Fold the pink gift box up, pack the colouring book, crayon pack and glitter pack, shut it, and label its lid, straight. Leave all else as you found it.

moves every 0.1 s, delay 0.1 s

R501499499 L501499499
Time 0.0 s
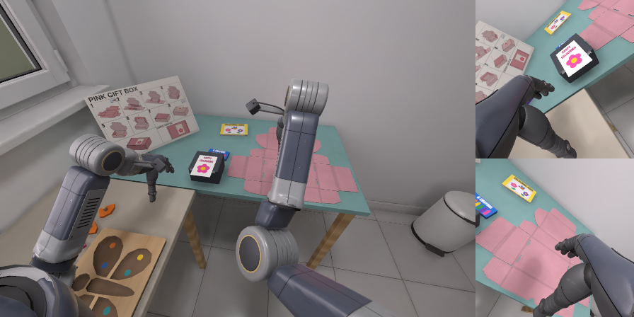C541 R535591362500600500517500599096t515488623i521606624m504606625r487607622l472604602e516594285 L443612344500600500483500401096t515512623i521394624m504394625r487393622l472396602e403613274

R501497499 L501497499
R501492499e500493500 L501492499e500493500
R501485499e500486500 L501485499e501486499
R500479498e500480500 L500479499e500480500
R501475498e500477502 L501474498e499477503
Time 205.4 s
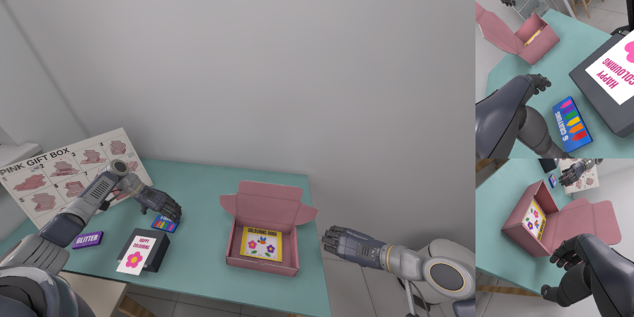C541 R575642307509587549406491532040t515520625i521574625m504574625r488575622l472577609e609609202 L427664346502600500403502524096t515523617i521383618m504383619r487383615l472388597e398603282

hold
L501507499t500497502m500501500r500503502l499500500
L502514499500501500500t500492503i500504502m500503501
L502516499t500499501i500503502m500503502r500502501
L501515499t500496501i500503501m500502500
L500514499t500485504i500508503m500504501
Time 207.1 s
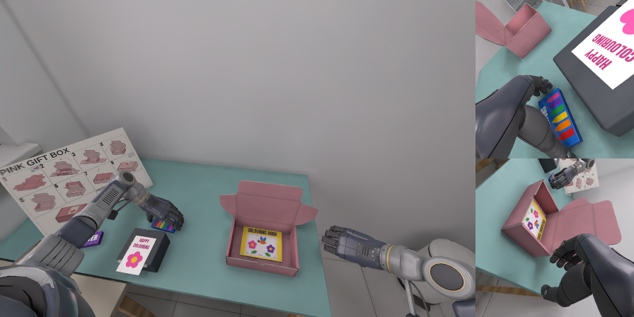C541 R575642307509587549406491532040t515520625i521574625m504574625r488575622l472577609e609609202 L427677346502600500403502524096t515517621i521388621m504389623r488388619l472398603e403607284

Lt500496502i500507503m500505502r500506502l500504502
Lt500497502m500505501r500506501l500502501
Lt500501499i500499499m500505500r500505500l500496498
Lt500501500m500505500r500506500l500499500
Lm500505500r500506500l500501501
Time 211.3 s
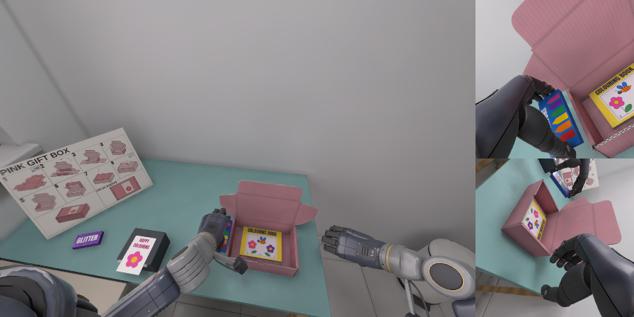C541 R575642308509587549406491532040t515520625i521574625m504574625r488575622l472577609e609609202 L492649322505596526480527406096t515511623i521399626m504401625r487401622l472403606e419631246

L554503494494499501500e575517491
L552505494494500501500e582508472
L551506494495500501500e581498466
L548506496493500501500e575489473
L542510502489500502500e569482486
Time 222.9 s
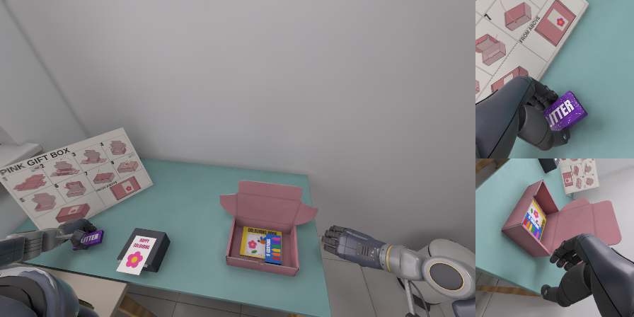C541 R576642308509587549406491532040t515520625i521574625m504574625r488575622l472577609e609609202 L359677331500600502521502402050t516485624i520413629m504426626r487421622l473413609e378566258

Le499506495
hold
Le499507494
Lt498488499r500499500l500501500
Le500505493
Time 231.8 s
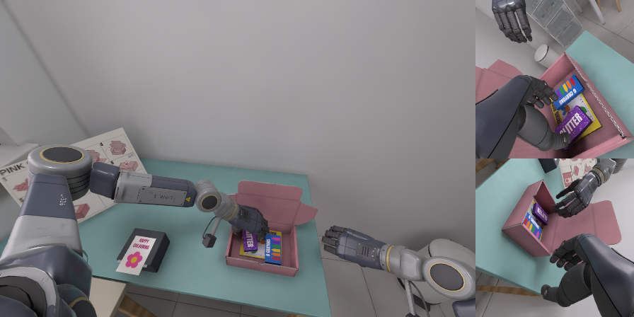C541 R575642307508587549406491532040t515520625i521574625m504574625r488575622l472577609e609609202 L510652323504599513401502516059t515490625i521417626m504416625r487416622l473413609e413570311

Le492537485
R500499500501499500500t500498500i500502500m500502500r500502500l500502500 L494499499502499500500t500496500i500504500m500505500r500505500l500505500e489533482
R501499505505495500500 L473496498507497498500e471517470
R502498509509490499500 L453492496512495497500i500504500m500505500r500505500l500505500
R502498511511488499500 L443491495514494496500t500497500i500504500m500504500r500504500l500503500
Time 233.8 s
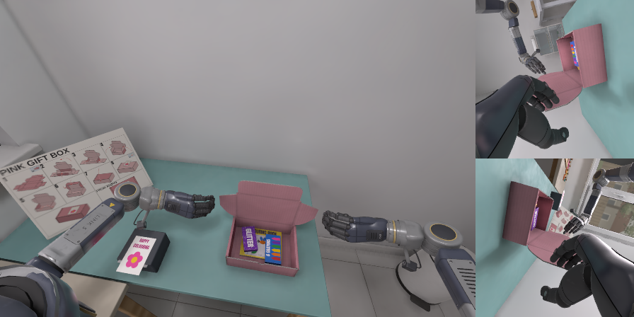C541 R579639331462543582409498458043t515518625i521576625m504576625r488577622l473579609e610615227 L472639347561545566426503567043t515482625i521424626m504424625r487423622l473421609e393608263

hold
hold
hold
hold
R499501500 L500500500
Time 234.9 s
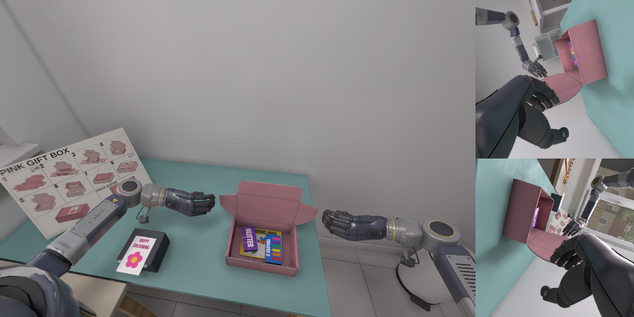C541 R580639331460542582410499456043t515518625i521576625m504576625r488577622l473579609e611614229 L472639349564542565428501570043t515482625i521424626m504424625r487423622l473421609e394608265

Le489481507
Le484470512
L500499499e485467514
Le488467515
Le491467516
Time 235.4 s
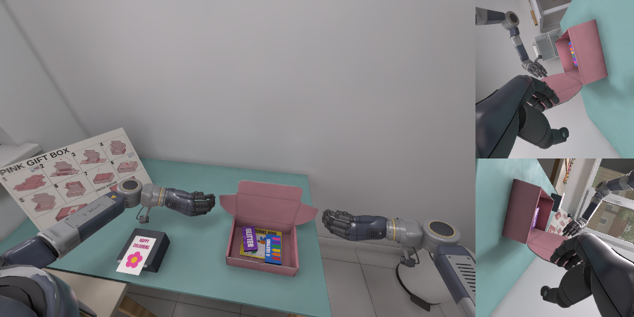C541 R580639331460542582410499456043t515518625i521576625m504576625r488577622l473579609e611614229 L473639348563542565428501570043t515482625i521424626m504424625r487423622l473421609e389597269

Le494468517
Le497469518
L500500499e499470517
Le502470519
R492500499500502500500 L507499498
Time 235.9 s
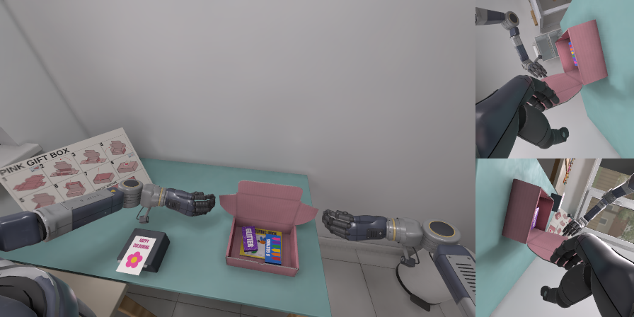C541 R580639331460542582410499456043t515518625i521576625m504576625r488577622l473579609e611614229 L473639348563542565428501570043t515482625i521424626m504424625r487423622l473421609e386580278

R479500499501504500500 L521499496501501500500
R471498500501505499500 L530499494
R472498503e493506497 L529499494
R474499505500501500500e497503503 L526499495
R476500505e497503506 L525499496
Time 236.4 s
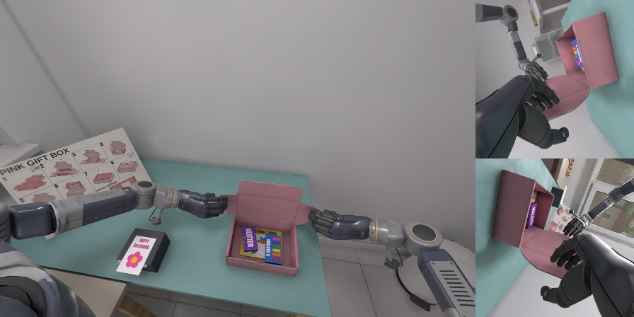C541 R568639333465542584408500462043t515518625i521576625m504576625r488577622l473579609e607618226 L485639347564542565429500570043t515482625i521424626m504424625r487423622l473421609e388577285

R479500503500504500500e493506499 L522499495500495499500
R484500500500511500500e488510488 L515499494501486499500
R488500496500518500500e482513476 L509499491501478500500
R490499493500524500500e477513468 L505499489500473500500
R491499493500526500500e477510468 L505499489500473500500t500499499
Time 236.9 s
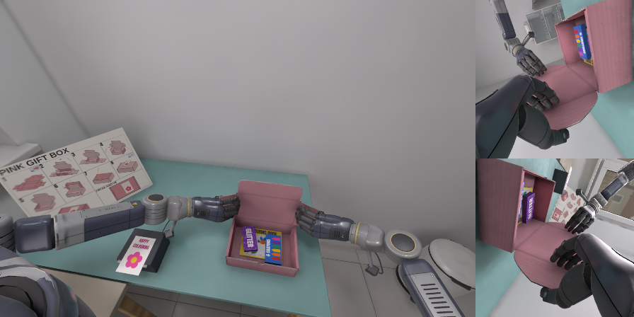C541 R560639333483542589402500481046t515515625i521576625m504576625r488577622l473579609e602622221 L493639344547541578414500551045t515484625i521424626m504424625r487423622l473421609e388583282

R492499494500525500500e490501475 L505499491500475500500t500498499
R492499495500522500500t500503499e499496483 L506499493500477500500
R493499496501518500500t500504499e492501488 L505499494500480500500t500497500
R494499496501515500500e479510491 L505499495500483500500
R494499497500515500500t500504500e481510495 L504500496500485500500t501496500
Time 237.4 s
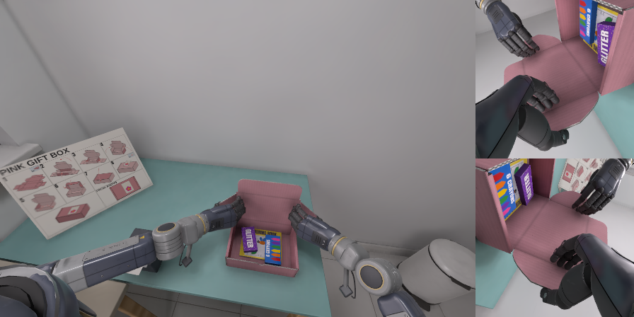C541 R557639331520541589402500522046t515516624i521576625m504576625r488577621l473579609e595624209 L494639341510541591401500511046t515484624i521424626m504424625r488424621l473421609e392604268

R494500497499514500500t500504500e491505500 L504500496500486500500r500499500
R492501497499513500500e496503503 L507500494500486501500
R490501496499513500500t500505500r499500500e496504506 L510500493500485501500
R486500495500511500500e494505506 L512500491500488500500t501496500
R483499493e494505504 L515500487500494499500
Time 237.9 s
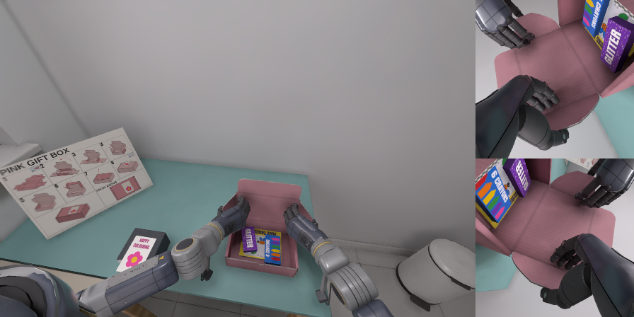C541 R553639330541542581411500545045t515516625i521576625m504576625r487577622l473579609e589627209 L497639339485541590401500484045t515484624i521424626m504424625r488423621l473421609e406622260

R480500492500502499500e495503503 L518500485500498500500
R479501491t500504499r501500500e497502504 L519500484
R483500488e503499502 L514500482t501497499
R493500478e519489495 L501500477
R504500471498500501500e534478492 L488499474498500499500e478486505
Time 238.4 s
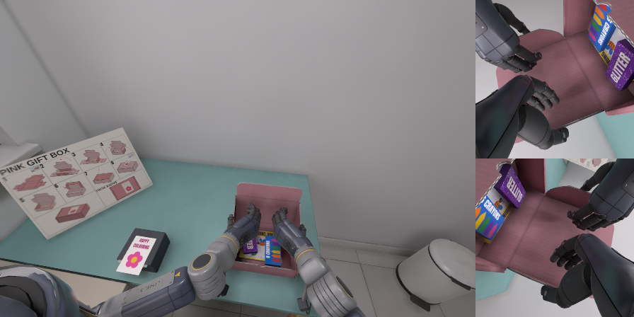C541 R544638324544541580412500548042t515519624i521576625m504576625r488577621l473579609e588629210 L504639330482541589402500481043t515482624i521424626m504424625r488423621l473421609e416628257

R512499472495501504500t500502500e533474489 L480499477495499497500t500498500e471479508
R520498478491503508500t500501500e529474490 L474498485490498495500
R529497484486504513500e534468496 L467497495482496493500
R534496489482504516500t500499500e543459505 L464495502477495491500t500501500
R534495495480504517500t500498500e546449514 L466495505476496489500e469466499
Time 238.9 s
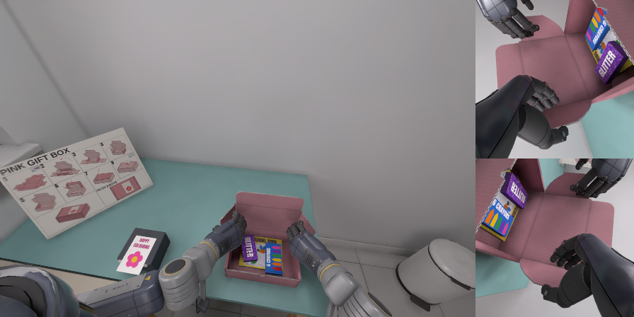C541 R555638313539560570415495552041t515520624i521576625m504576625r488577621l473579609e606614206 L491638323483560578403504476041t516480624i521424626m504424625r488423621l473421609e401618258

R531494500480504518500 L470495508476496489500t499502500e470460505
R527495505480505518500t500498500 L475495512476496489500r500501500
R523495508482505516500 L480496515477496490500
R519496510484504514500 L485497516480496491500
R516497511486504513500e512446527 L489497515482497492500
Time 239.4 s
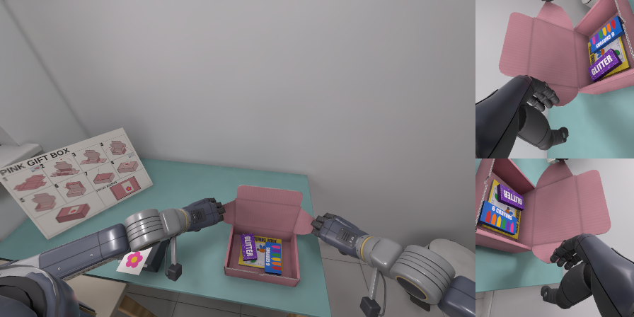C541 R569637313520589540421490561043t515518624i521576625m504576625r488577621l473579609e627582218 L477637328493589545406510466043t515482624i521424626m504424625r488423621l473421609e386595264

R516497512486504513500e505467521 L489497514482497492500e494467517
R518497513485504514500e501494514 L488497517481496491500e498478513
R517496515483504516500 L489497519479495490500e503494512
R512497516481505518500 L493497520477495489500t500501500e508505516
R508498518481505518500 L497498519476496488500e511511519
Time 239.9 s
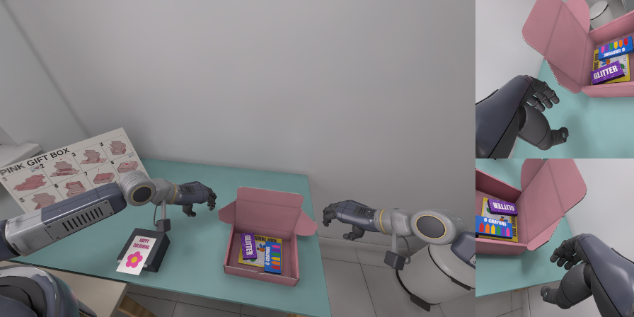C541 R577636320496599511429490569044t515518624i521576625m504576625r488577621l473579609e630569229 L471636337507599510411511455043t515482624i521424626m504424625r488423621l473421609e383580273

R504499519481504518500 L501499519476496488500
R501499519480504518500 L505500518475496489500
R497500519480505518500 L509500516475496489500
R495501519481505518500 L511500516476495489500
R494502518481505518500e486511539 L512501516476495489500
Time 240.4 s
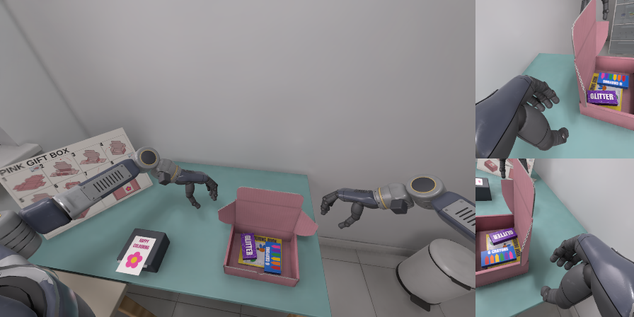C541 R577635329463590477438494578044t515517624i521576625m504576625r488577621l473579609e627577246 L475635345529590467417506445044t515483624i521424626m504424625r488423621l473421609e391587285

R494501517482504516500 L511502514478496490500
R496501510489503509500 L506501508486497494500
R499500503496501503500 L502500502
L500499498
hold
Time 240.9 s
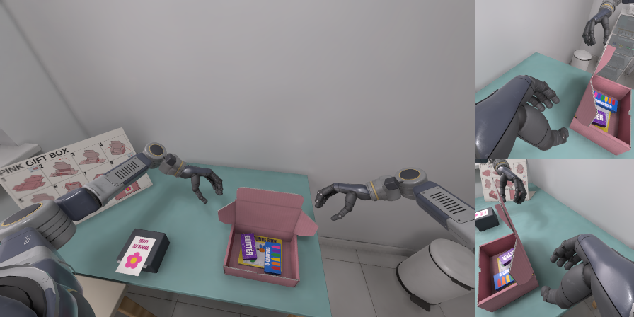C541 R574635335445574461442500582044t515517624i521576625m504576625r488577621l473579609e622582259 L479635349541574447420500439044t515483624i521424626m504424625r488423621l473421609e401591294

hold
hold
R484500497500501500500t500491500i500509500m500509500r500508500l500508500 L515501494500501500500t500508501i500492500m500491500r500492500l500492500e503498504
R468500494t500489500i500511500m500511500r500511500 L529500487t500511501i500489500m500489500r500489500e506499507
R463499492500501500500l501506500 L533499484500501500500t500509500e507501507
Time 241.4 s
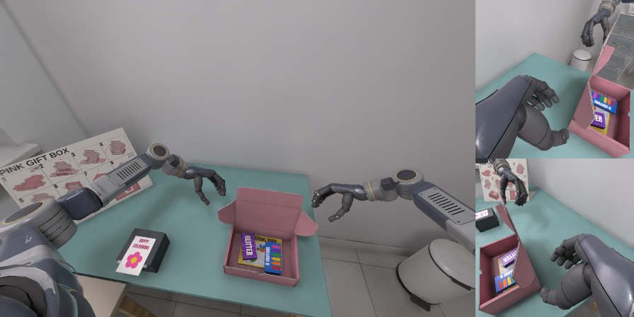C541 R570635334445574462443500582053t515513624i521581625m504581625r488581622l472584609e622582259 L483636348540574446420500440053t515487625i521419626m504419626r488419622l473416609e401591294

R466499492 L530500483500501501500
R469499492 L526500482
R472499490 L523499482
R474500488e501498498 L520500482501500499500
R475500487502501500500e502496498 L519500480502500499500
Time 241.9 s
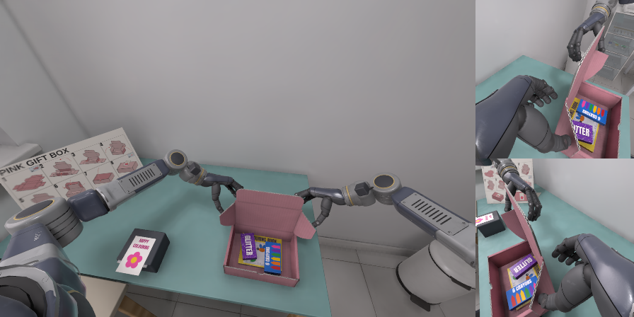C541 R552635330445574462443500582066t515506624i521587625m504587625r488588621l473587609e622582257 L498636339539575446419499441066t514494624i521413626m504413625r488412621l473413609e403591296

R477501487504501499500t501500501e502500495 L516501480504500499500t501500500
R480502486507500499500t501501501e503504490 L513503479507500499500t502499500
R486506482511500498500t502502501 L506506478511499498500e490505486
R492509479515500497500t503504500 L500509478515499497500t503497501e485509477
R495511478517500497500 L497511478517500497500t503497501e485512473
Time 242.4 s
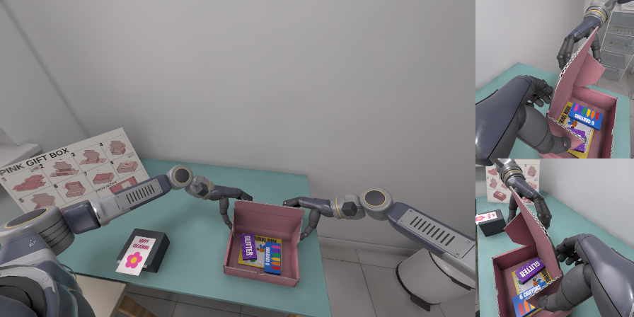C541 R543638322447580473444491582068t513504624i521587625m504587625r488588621l473587609e624583252 L504638329541580457419510442068t514496624i521413626m504413625r488412621l473413609e400593292

R496513478518500497500t502502500i500499500m500499500r500498500l499500500 L496513479518500497500e488515470
R497515480518500497500t501505500i500495500m500498500r500494500l499496500 L496515480518500497500r500502500e490517468
R498516481518500497500t500508500i500494500m500497500 L496516482518501496500t500493500i500503500m500502500r500505500l500503500e493519466
R499517484517498497500t500505500i500495500m500499500 L495517485517502496500t500487500i500507500m500504500
R501517487516496498500i500495500m500498500r500496500l500497500 L495517489516504497500t499492500i500505500m500502500
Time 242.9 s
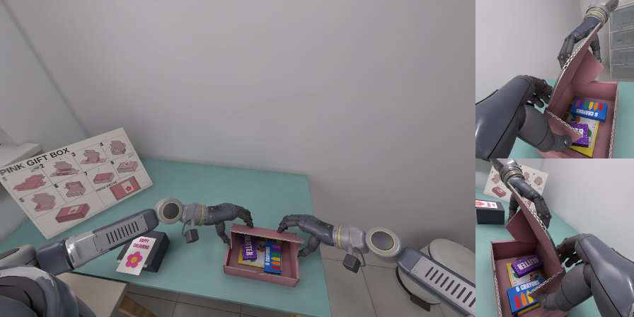C541 R542645313451587501442467575063t515507624i521587625m504585625r488582621l473583609e625592234 L502646320546587485420534450065t515493625i521412625m504414625r488416621l473415609e394601275

R505514494512488499500t500501500 L493514497511511498500m500502500r500503500l500502500
R510511501508480499500i500496500m500499500 L491510504507520499500i500505500m500503500r500504500l500503500
R513507507504475499500t499500500i500497500e496508529 L490507510505526499500i500505500l500503500
R514505508503474500500t500498500i500502500m500504500r500509500l500506500e500499539 L490505512503526499500t501497500i500505500r500503500l500503500
R509501505502483500500i500503500l500508500e500497528 L493501508501517499500t501507500i500498500m500494500r500492500l500492500
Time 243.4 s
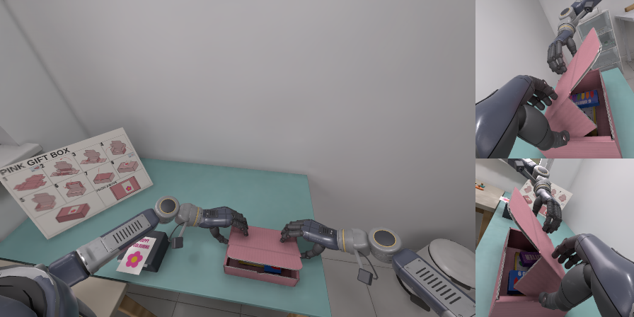C541 R546651313451587501423456546061t514508624i521585625m504584625r488579622l473581609e618605230 L498652322546587485412544482055t514487625i521414625m504419625r488421621l473419609e398611270

Lm500494500
Li500497500
Rl500501500
R500500499
Ri500499500
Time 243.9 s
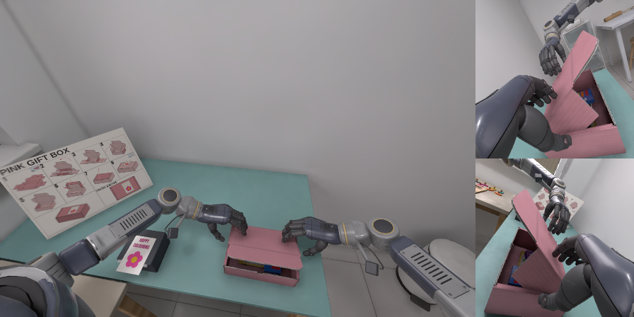C541 R548651314451587498419456538067t514506624i521588625m504587625r488588622l473590609e618604237 L497652323545587481411544492066t515494625i521412625m504413625r488413621l473410609e401611276

R505497500t501492500i500507500m500508500r500508500l500506497 L499502498t500502500i500498500m500498500r500497500l500498499
R513490500t501484500i499514500m500516500r500516500l500509496 L498505495
R518485499499504498500t500483499i500518498m500517500l499513494 L498508492i500498500r500498500
R517485496497510495500i500510498r500508500l499511495 L498510491l499497499
R514488491496516493500r500505500e512479475 L497511492i501502501
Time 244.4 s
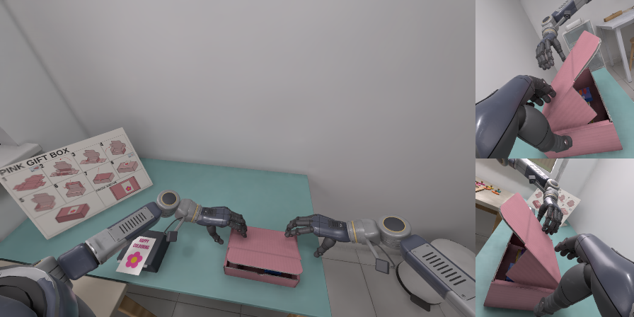C541 R553647314453588498420458542096t515490624i521605624m504604626r488603622l473599605e620602235 L496654321546587481411545491071t515495625i520407625m504411625r488410622l474412609e401612274

R511489488495520491500l500503498e514472471 L497511492
R510490486495522490500i500500501e514466473 L497511493i501505501
R509490486495523490500e514457479 L497512495i501505500
R508490488495522491500 L497512496i500506500
R506491490496518492500 L498511496
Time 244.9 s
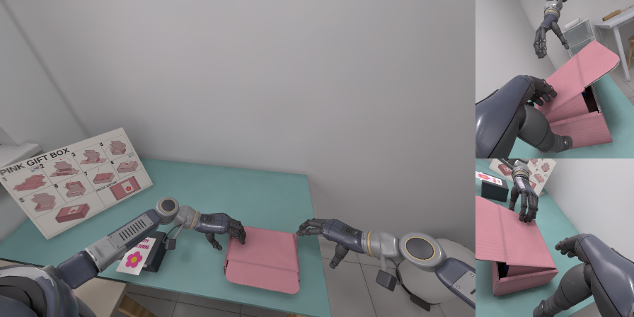C541 R560642308470595505437476574096t515488623i521606624m504606625r488607622l473602604e627585221 L495659318546587481411545491072t515496625i521409626m504409625r488410622l473410609e401614270

R506493491496516493500e508449507 L499510497i500504500m501503500
R503494494498512496500 L499507498m501504500
L499504498m501505500
R500499499 Li500499500
Li500498500m500506500
